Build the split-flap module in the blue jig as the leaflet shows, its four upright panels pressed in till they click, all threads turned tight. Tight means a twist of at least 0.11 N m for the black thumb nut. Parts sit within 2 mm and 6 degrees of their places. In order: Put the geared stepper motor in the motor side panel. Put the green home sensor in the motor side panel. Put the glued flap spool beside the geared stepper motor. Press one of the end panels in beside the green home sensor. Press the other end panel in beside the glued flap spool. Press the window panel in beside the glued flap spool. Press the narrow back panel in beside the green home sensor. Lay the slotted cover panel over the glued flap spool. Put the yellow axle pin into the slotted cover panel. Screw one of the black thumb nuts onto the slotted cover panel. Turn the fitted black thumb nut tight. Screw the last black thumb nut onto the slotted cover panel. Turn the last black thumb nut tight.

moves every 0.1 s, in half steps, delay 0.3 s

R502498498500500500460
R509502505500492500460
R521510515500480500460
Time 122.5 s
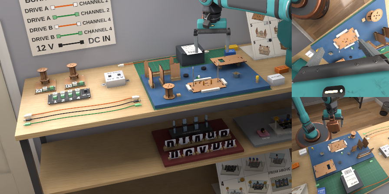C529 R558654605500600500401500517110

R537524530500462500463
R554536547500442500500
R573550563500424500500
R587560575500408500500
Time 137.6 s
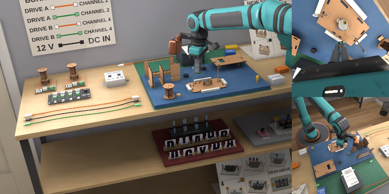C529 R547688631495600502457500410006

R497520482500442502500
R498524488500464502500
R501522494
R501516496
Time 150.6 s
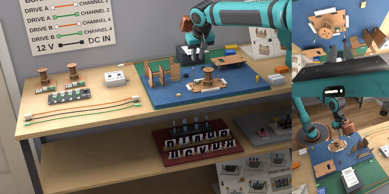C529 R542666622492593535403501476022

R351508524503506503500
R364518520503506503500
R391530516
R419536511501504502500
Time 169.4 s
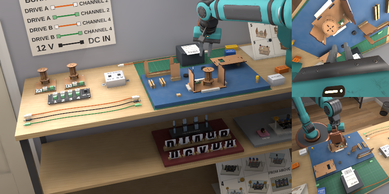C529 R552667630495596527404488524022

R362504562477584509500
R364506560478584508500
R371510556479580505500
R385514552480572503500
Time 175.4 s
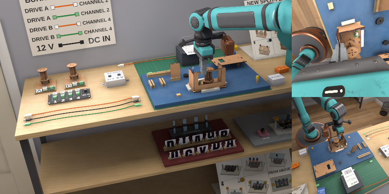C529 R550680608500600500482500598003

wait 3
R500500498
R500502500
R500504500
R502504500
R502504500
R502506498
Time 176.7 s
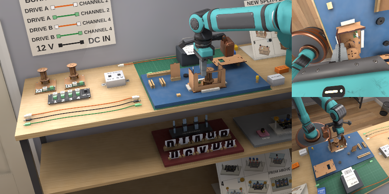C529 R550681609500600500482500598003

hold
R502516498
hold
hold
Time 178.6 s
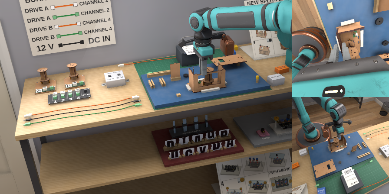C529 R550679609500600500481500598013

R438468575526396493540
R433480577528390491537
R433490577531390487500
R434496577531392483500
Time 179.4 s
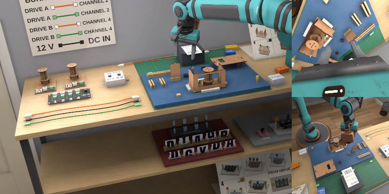C529 R532667630496597524406489532062

R477528529514460489500
R488526515
R497516504
R500508500502498500500
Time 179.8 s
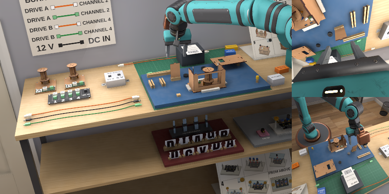C529 R524671640494594534401498488062

hold
hold
hold
hold
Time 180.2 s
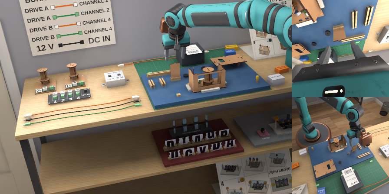C529 R523674641494593536402500482062

hold
R501508496
R499524496502500500500
R499542496
R501552496
R501546496
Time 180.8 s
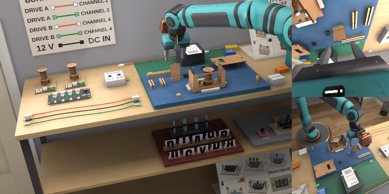C529 R523675641493593536402500482062

R502536499
R500520498
hold
hold
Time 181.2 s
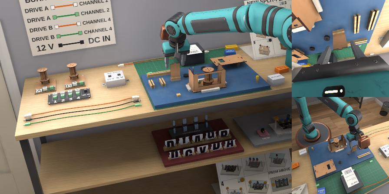C529 R523683641493593537402500482062

hold
R502496499500500500460
R502496499500500500460
R502496499500500500460
R503498497500500500490
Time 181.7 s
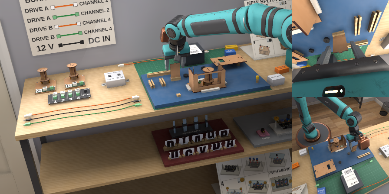C529 R523685641493593537402500482062

R501498496500500500490
R501496496500500500490
R500496498
hold
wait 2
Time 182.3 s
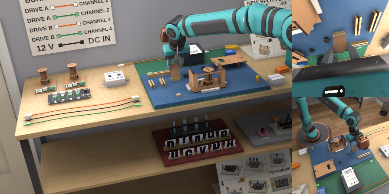C529 R523685641493593537402500482043

hold
R502486499
R502472499
R505450497
R512436493
R539434484
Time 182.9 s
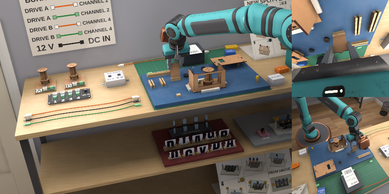C529 R523684641493593537402500482043

R572444474
R603462464
R621484459
R619506458
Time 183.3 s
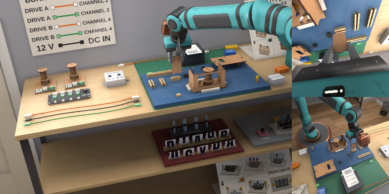C529 R526675640493593537402500482043

R608524462
R579538471
R550546481
R525544489
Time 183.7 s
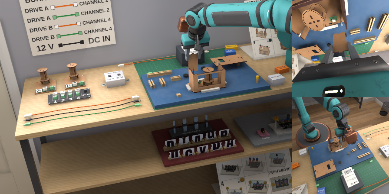C529 R545673633493593537402500482043

R512534495
hold
R502506499
hold
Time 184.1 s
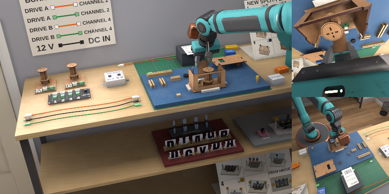C529 R553681631493593537402500482043

hold
hold
hold
hold
hold
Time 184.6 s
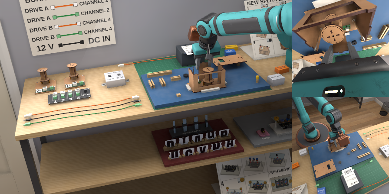C529 R553683631493593537402500482043

hold
R500500498
R502504499
R502506499
R502506499
R501504496
R501504496
R501506496
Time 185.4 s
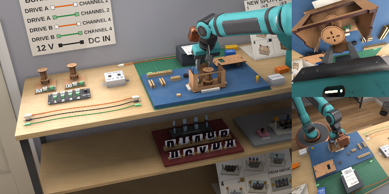C529 R553684631493593537402500482043

R502510499
R500512498
R500516498
hold
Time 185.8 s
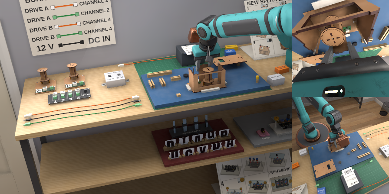C529 R553685631493593537402500482043

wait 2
R502506499
R502500499498500500511
R502498499
R500492498
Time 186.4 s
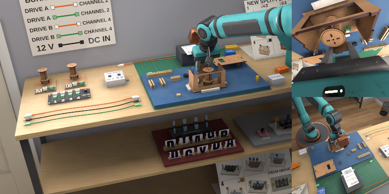C529 R553685631493592538402500482043

hold
R500494498
hold
hold
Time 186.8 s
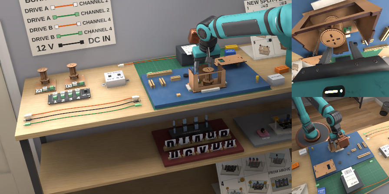C529 R553685631494593537402500482054

R502478499
R502456499
R507426504500494498500
R516408512497482493500
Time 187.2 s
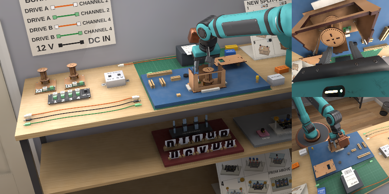C529 R553685631494593537402500482054

R535408533492458484500
R557424557486432474540
R574448575483412469540
R583466583480400467540
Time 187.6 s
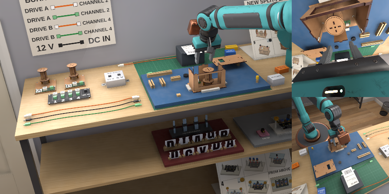C529 R554673632493593536403502477054

R587484584478394470531
R587496586478392474500
R588514586476392478500
R587534587475390483500
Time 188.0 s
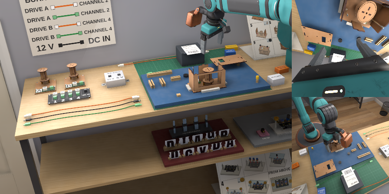C529 R566665644496597523427513432107

R581560579477400488500
R568584566482418492500
R546592544487442495500
R527588525492466496500
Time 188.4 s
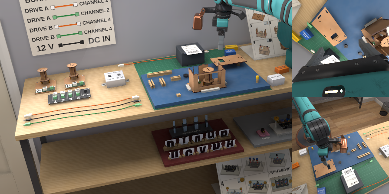C529 R580668659498600507483507402110

R515570512496482498500
R508550503
R504530499
R500514498
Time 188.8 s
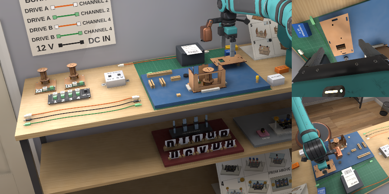C529 R588683667500600499516499401110

hold
hold
hold
R502498498
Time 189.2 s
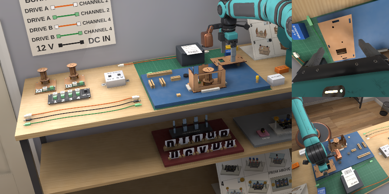C529 R588689667500600499518499402110

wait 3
R502510498502500500500
R502522498504500501500
R502530498
R502528498
hold
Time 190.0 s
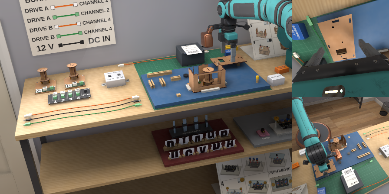C529 R588689667500600499518499402110

R502508498
hold
hold
R501496496500500500460
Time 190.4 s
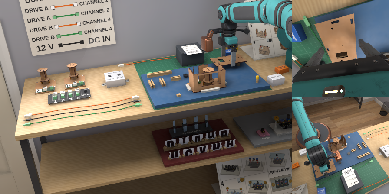C529 R588694667500600500518500402110

R501496496500500500460
R500496498500500500460
hold
R502498498
hold
R503496496500500500460
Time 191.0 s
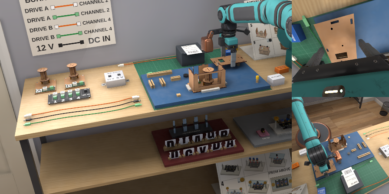C529 R588695667500600500518500402110

R502496498500500500490
R500496498500500500490
R500498498500500500490
hold
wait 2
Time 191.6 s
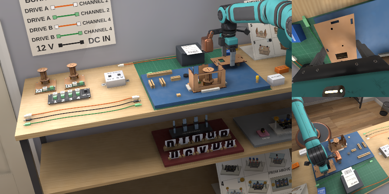C529 R589695667500600500518500402091

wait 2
R502484498
R500468498
R499446494
R496428489
R486410475
R473402458
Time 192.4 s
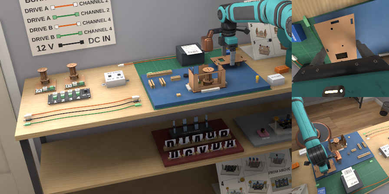C529 R588693667500600500518500402091

R454406431
R438418407
R425444389
R418464379
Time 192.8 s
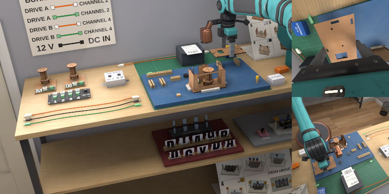C529 R586680664500600500518500402091

R417484377500500502500
R417494377
R421502384
R428508393
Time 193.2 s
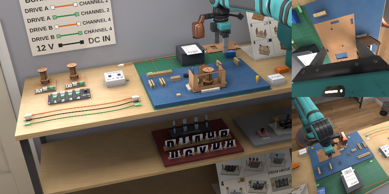C529 R575670648501600500518500402091

R441516412
R455522433
R473526459
R487524479
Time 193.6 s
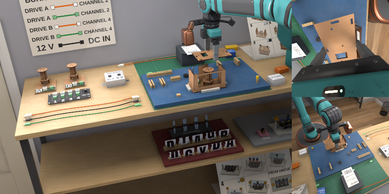C529 R561670628501600501518501402091

R497516491
R501508496
hold
hold
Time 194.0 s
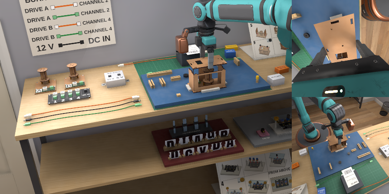C529 R555674620500600500518500402091

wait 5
R502498498
R502502498
R502504498
R502504498
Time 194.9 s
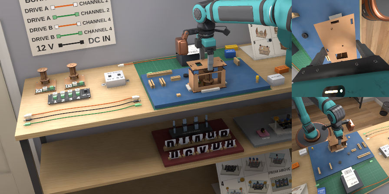C529 R555675620500600500518500402091

R502506498
R502508498
R502510498
R500510498
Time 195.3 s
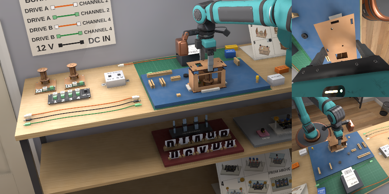C529 R555676620500600500518500402091

R502510498
R502508498
R502506498
hold
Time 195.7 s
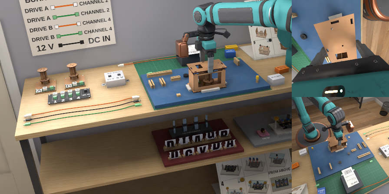C529 R555678620500600500518500402091

R500500498
R498500498
hold
R501500496
R503502496
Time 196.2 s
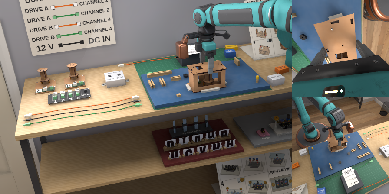C529 R555680620500600500518500402091

hold
R502502498
R502500498
hold
hold
